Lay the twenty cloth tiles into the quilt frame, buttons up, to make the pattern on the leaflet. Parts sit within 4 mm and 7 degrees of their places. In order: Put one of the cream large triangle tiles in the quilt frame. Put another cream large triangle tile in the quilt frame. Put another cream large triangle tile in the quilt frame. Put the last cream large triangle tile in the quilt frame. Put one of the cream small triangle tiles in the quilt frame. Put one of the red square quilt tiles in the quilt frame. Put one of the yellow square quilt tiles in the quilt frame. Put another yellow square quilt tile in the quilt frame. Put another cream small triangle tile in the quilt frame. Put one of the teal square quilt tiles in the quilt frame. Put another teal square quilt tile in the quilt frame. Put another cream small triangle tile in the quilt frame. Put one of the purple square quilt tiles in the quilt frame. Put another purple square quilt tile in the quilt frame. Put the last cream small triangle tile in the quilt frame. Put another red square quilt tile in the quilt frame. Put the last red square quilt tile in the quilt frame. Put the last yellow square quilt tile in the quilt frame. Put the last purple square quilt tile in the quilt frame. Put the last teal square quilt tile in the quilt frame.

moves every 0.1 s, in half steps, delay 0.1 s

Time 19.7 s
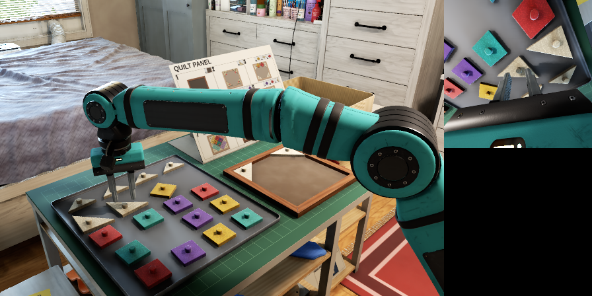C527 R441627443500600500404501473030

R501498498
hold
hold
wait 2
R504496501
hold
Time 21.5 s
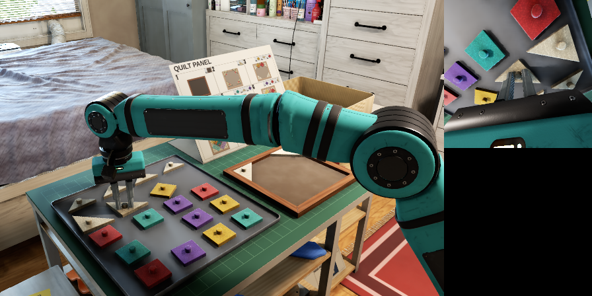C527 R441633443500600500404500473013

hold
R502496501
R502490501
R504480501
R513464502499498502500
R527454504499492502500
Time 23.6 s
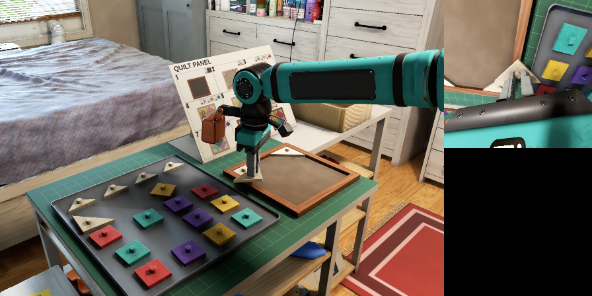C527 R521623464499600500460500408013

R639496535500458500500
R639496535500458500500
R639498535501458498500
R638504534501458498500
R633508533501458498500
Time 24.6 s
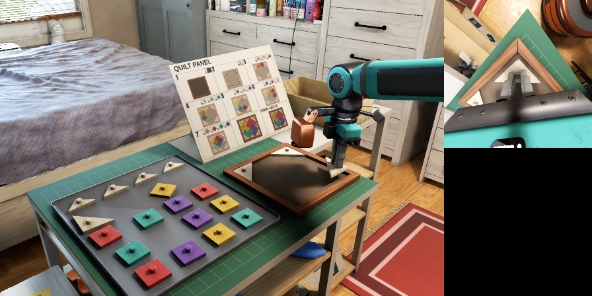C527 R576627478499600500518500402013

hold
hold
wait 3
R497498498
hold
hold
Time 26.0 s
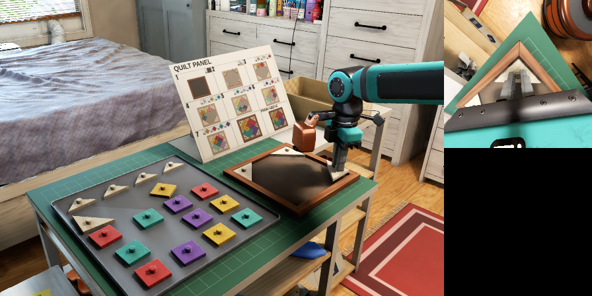C527 R577630479500600500519500402013

R501510498
R507504497
R510502497
R510500497
hold
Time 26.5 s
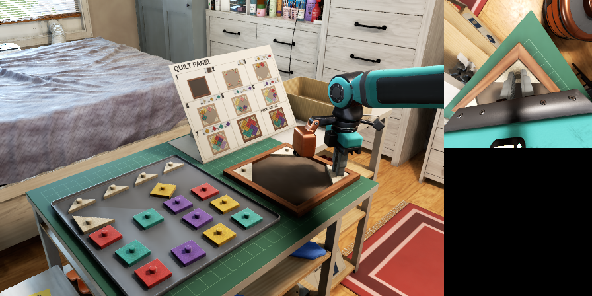C527 R577632479500600500519500402013

R504498498
hold
hold
R503498500498500499517
hold
hold
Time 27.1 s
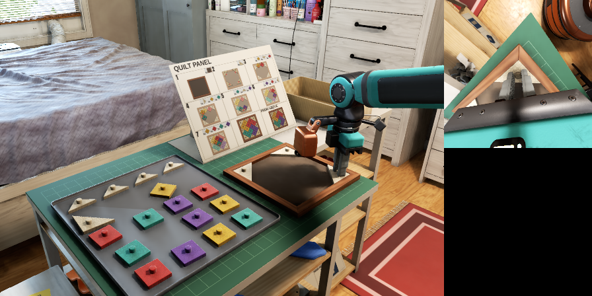C527 R578632479500600500519500402027

R501498498
R500494497
R500488497
R495476497
R487464494
R463460486
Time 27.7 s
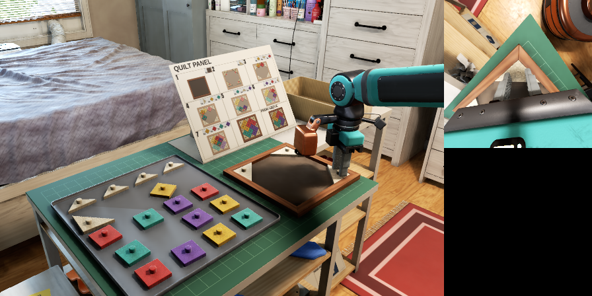C527 R578631478500600500519500402030

R431462476
R397472466
R375484458
R363494455
R360498452
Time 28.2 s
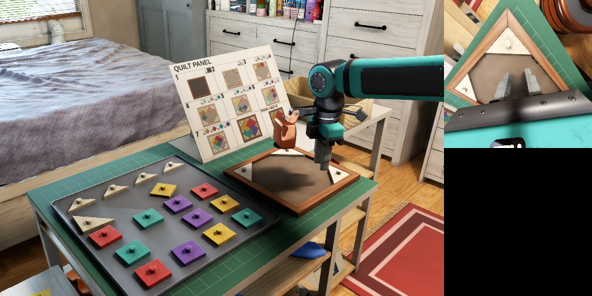C527 R561624473500600500519500402030

R357498453
R358498451
R357498453
R358498451
R357498453
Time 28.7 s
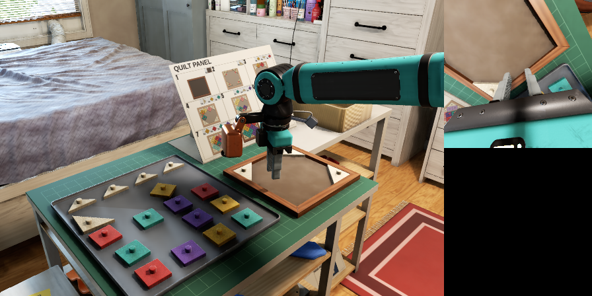C527 R528624462501600500519500402030

R357500453
R357500453
R357498453
R357498453
R359498454
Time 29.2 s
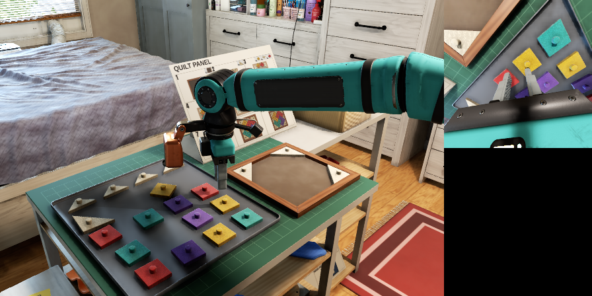C527 R494624451501600500519500402030

R359498454
R359498454
R359498454
R359498454
R360500455
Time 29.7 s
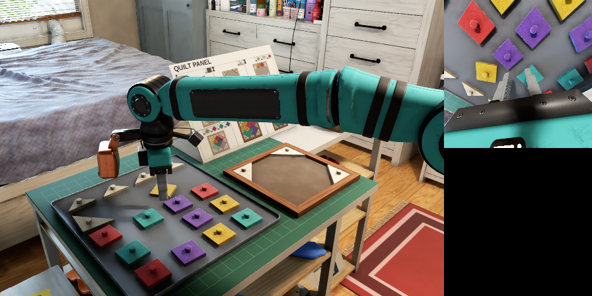C527 R461624440501600500519500402030

R362506456
R372512459
R389516463
R421514473
R453510484
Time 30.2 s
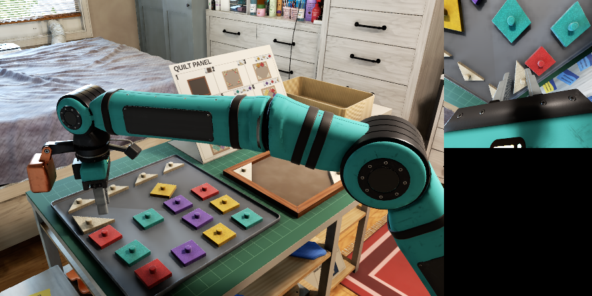C527 R430626430501600500519500402030

R480504493
hold
hold
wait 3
R504496501
hold
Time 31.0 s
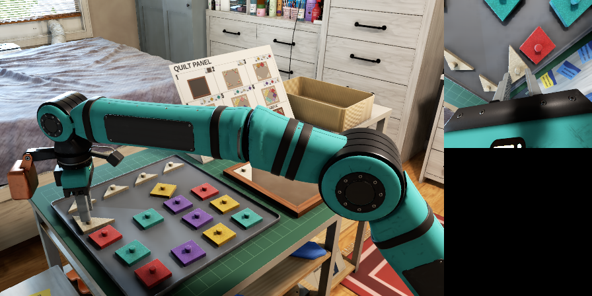C527 R423628428500600500519500402030

hold
hold
R503506500
R503516500
R503524500
R503522500
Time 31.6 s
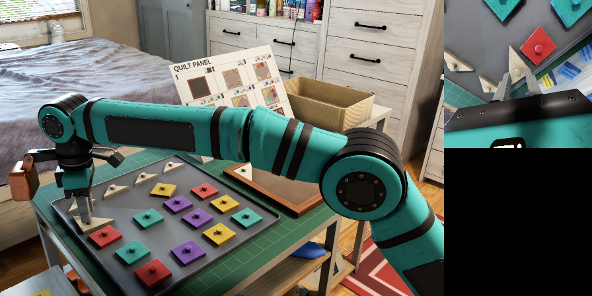C527 R424629428500600500519500402030

R503514500
R503506500502500501480
hold
hold
hold
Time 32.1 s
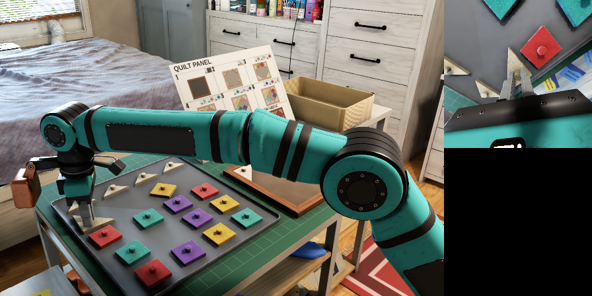C527 R424633428500600500519500402013

R503496500
R503490500
R506480499
R513464499
R528454502
R559452510
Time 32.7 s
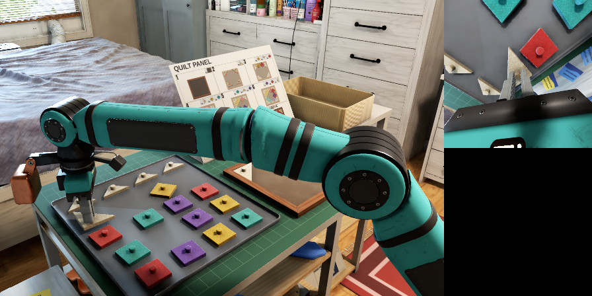C527 R425629428500600500519500402013

R591460518500498500500
R621472522
R639484525500498500500
R649494525
R651496526500498500500
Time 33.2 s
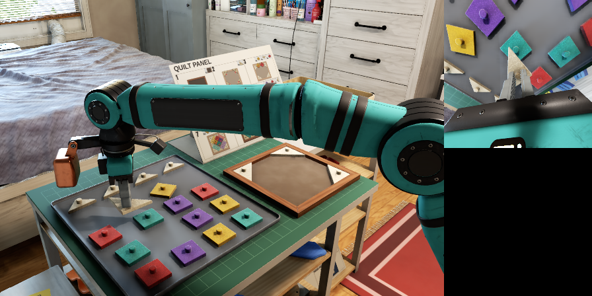C527 R449623433500600500520500402013

R651496526
R651496526
R652496524501498498500
R651496526
R652496527
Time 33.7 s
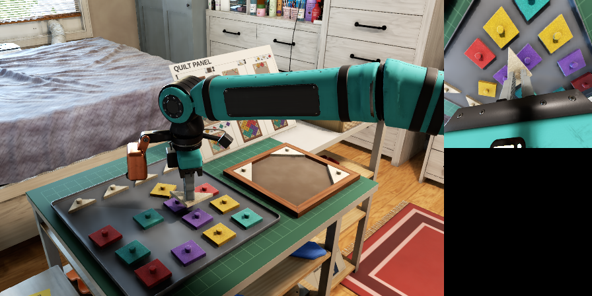C527 R483623439499600500522501402013

R652496527498498499500
R651498526
R651498526
R648502526501498498500
R646506525
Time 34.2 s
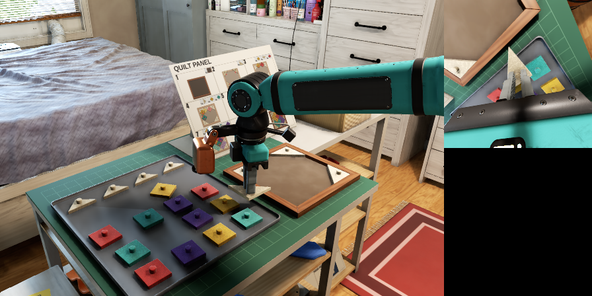C527 R518623445499600499523500403013

R629512522501498498500
R607514519
R570512513
R540508506
R515504503
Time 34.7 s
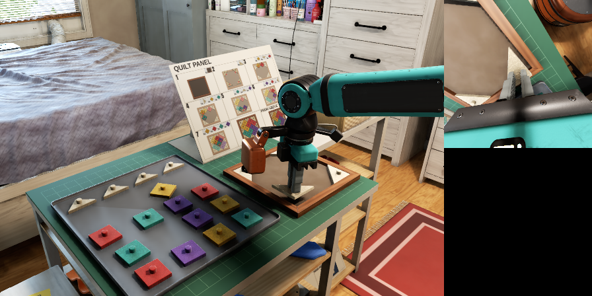C527 R543626450499600500524500403013

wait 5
R501498498
hold
hold
R501506498500498500500
R501514498
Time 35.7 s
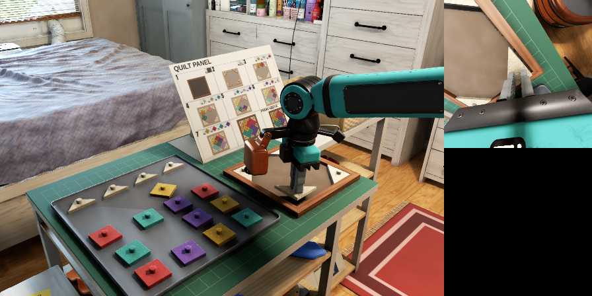C527 R544627450500600500524500403013

R501520498
R501520498
R501516498
R501512498
R501506496
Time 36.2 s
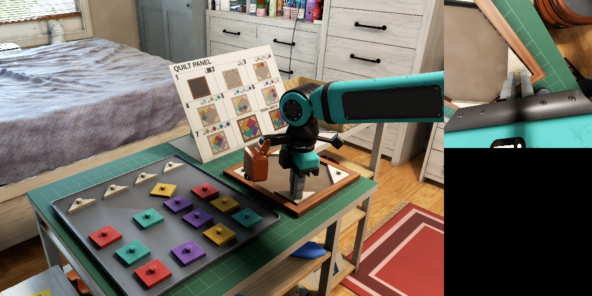C527 R544631450500600500525500403013

R500502490
R500498490
R500498493
hold
hold
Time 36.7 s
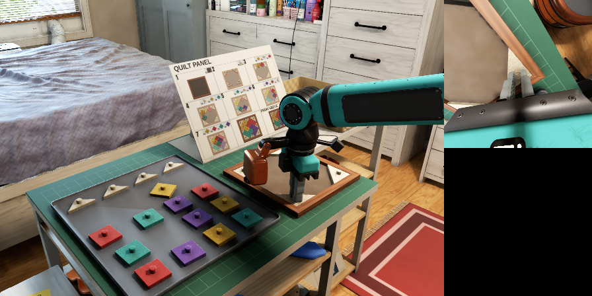C527 R543633449500600500525500403013

R502498497499498502517
hold
hold
hold
R500494500
R501488498
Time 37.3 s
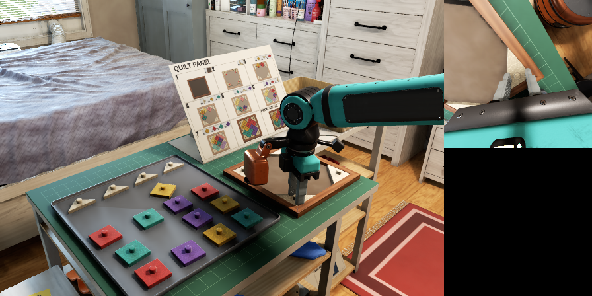C527 R543633448500600500525500403030

R496476499
R487464501500498500500
R463460503500494500500
R433464509500490500500
R400474513500486500500
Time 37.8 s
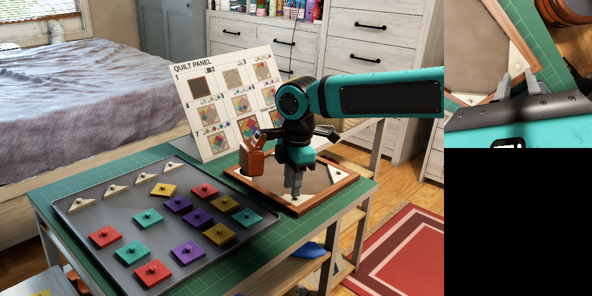C527 R539626449500600500528500404030

R376484515500482500500
R365492517500480500500
R361496517500478500500
R358498517502478501500
R358498517502478501500
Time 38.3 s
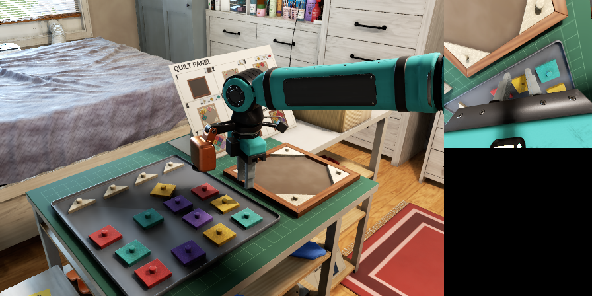C527 R509624453501600500542500409030

R358498517500478503500
R361498517499478502500
R362498518499478502500
R360498518500478500500
R360498518502478501500
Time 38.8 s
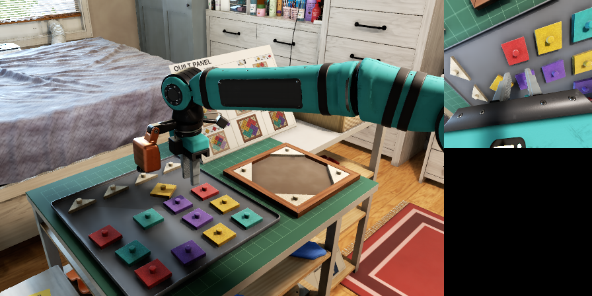C527 R476624457500600500557500418030

R360498518500478503500
R362500518500478503500
R364506519499480502500
R372512517500480500500
R391516516500484500500
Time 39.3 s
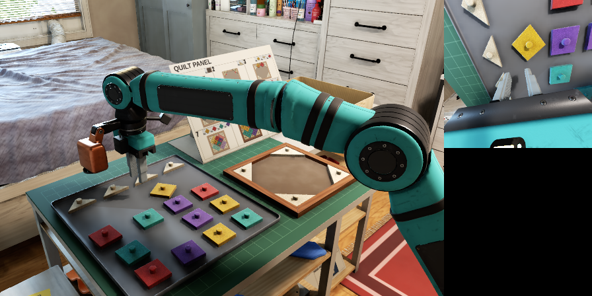C527 R443624461500600500571500429030

R419514511502488501500
R452510505500492503500
R480504503
R496498502
hold
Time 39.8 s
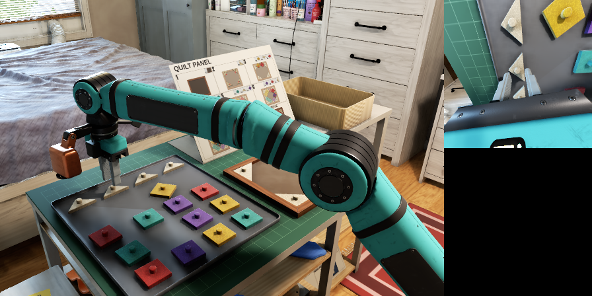C527 R428628463500600500576500435030

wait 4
R504496501
hold
hold
hold
R503506500
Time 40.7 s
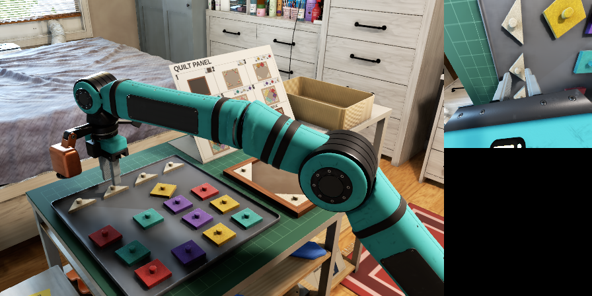C527 R428628463500600500576500435030

R503518500
R503524500
R503522500
R503514500
R503506500500500500480
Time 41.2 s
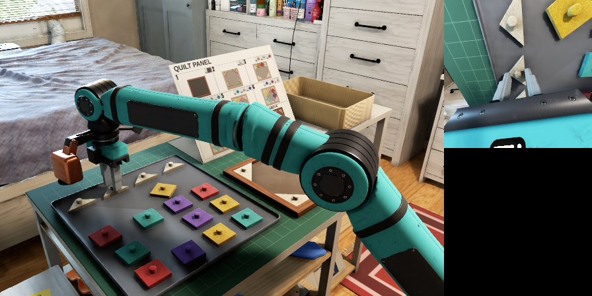C527 R429632463500600500576500435030

hold
hold
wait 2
R503488500
R503480500
R511464498500506500500
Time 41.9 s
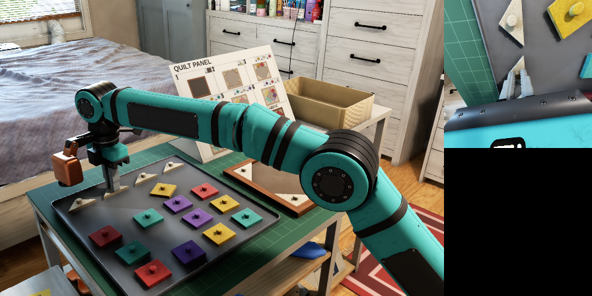C527 R428633463500600500576500435013

R522456496500516500500
R546454494500536500500
R570460491500554500500
R595472491500572500500
R607484490500584500500
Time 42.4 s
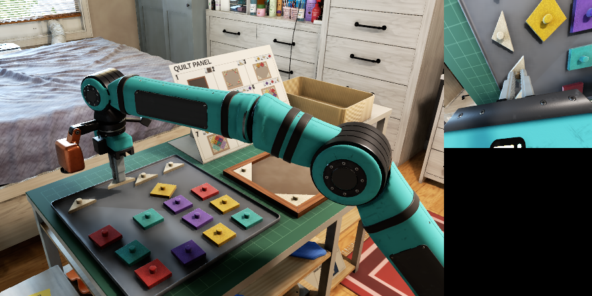C527 R435625462500600500561500421013

R614494495500590500500
R618496500500592500500
R617496507500592500500
R617496512500592500500
R615496518500590500500
